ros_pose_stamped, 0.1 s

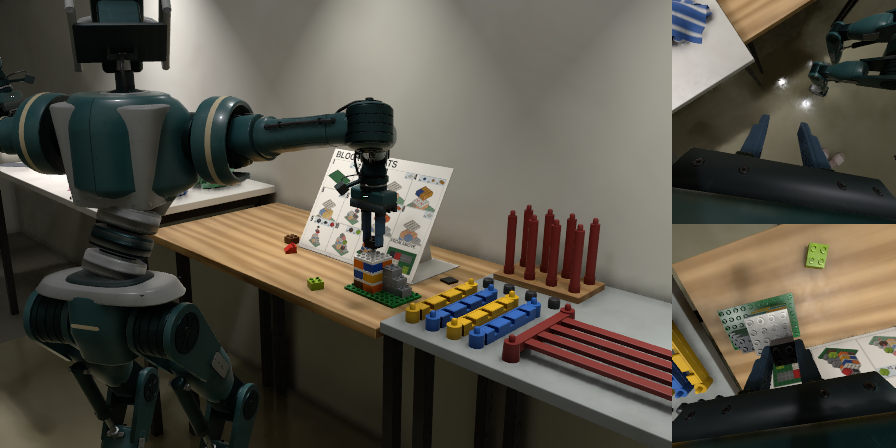R 266 -473 118, 0 0 -100, 54 84 0, 30. L 285 501 322, 9 -33 -94, -97 -24 -1, 40. Base. Camera -1185 -809 584, 92 27 -28, 28 -96 -1
right_pose: {position: {x: 0.2655, y: -0.4727, z: 0.1184}, orientation: {x: -0.283, y: -0.959, z: 0.001, w: 0.001}}
right_gripper: {position: 0.0304}
left_pose: {position: {x: 0.2848, y: 0.5010, z: 0.3218}, orientation: {x: 0.776, y: -0.606, z: 0.139, w: 0.105}}
left_gripper: {position: 0.0404}
base: {forward: 0.0000, left: 0.0000, turn_left: 0.000}

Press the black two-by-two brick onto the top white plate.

right_pose: {position: {x: 0.2646, y: -0.4730, z: 0.1154}, orientation: {x: -0.283, y: -0.959, z: 0.001, w: 0.001}}
right_gripper: {position: 0.0000}
left_pose: {position: {x: 0.2847, y: 0.5011, z: 0.3218}, orientation: {x: 0.776, y: -0.606, z: 0.139, w: 0.105}}
